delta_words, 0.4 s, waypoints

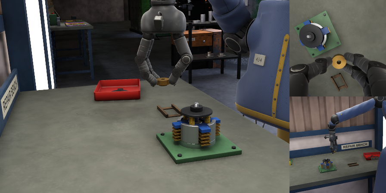R 42 188 852, -1 100 0, -97 -1 25, 25, tips 0 -24 176, 15 24 178, -15 24 178. Base. Camera 347, -1 27 96, 100 4 0

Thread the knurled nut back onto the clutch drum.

R right 60 down 5 near 63 ccw 20 close 15t500512496i500490497m500490497 B500500500
